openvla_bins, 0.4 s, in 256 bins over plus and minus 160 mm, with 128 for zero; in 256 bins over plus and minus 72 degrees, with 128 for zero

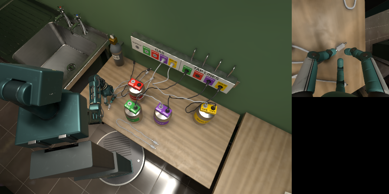R -294 39 1349, -5 74 67, -94 20 -29, 26, tips 0 -21 152, 19 11 153, -18 10 153. Base. Camera 1293, -2 -41 -91

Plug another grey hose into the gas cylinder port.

130 142 143 128 128 128 45 128 128 128 128 128 128 128 128 128 128 128 128
